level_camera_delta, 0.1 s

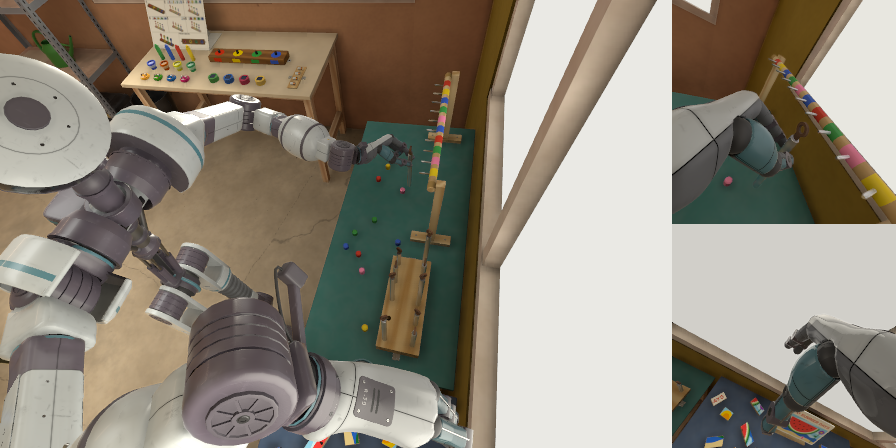R 6 508 49, 0 100 0, 97 0 -26, 119, tips 21 -14 152, 30 130 154, 6 130 155. L 135 974 883, 82 49 -29, -34 0 -94, 1, tips 21 -43 153, 24 -74 155, 9 -56 78. Base. Camera 1253, -11 83 54, 99 13 0

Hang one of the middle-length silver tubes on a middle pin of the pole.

R500500500t500500500 L530503555500499500499t501490497i502510497m500500500 B500500500
